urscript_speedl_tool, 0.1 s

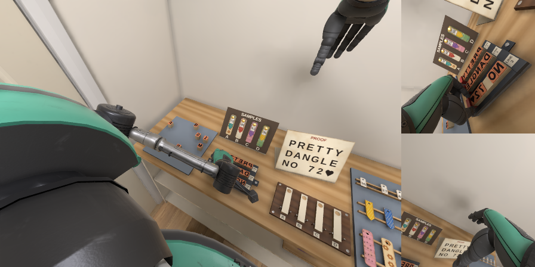R 281 163 376, 0 100 0, 60 0 80, 96, tips 15 -12 123, 21 106 124, 4 106 125, -13 107 122, -28 104 102. L 45 548 309, -39 89 23, -51 0 -86, 9, tips 14 -29 124, 15 -61 125, 6 -45 63, -10 -43 56, -22 -41 51. Base. Head 37 46. Camera 1389, -2 74 67, 100 3 0

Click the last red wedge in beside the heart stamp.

speedl(in_tool([0.000, 0.000, 0.000, 0.00, 0.00, 0.00]), a=5) # right
rq_move(0) # right
set_thumb([0.000, 0.000, 0.000]) # right
set_index([0.000, 0.000, 0.000]) # right
set_middle([0.000, 0.000, 0.000]) # right
set_ring([0.000, 0.000, 0.000]) # right
set_little([0.000, 0.000, 0.000]) # right
speedl(in_tool([0.011, 0.003, 0.023, 0.00, 0.00, 0.00]), a=5) # left
rq_move(255) # left
set_thumb([0.000, 0.000, 0.000]) # left
set_index([0.000, 0.000, 0.000]) # left
set_middle([0.000, 0.000, 0.000]) # left
set_ring([0.000, 0.000, 0.000]) # left
set_little([0.000, 0.000, 0.000]) # left
set_base([-0.004, 0.001, 0.01])
set_head([0.00, 0.00])
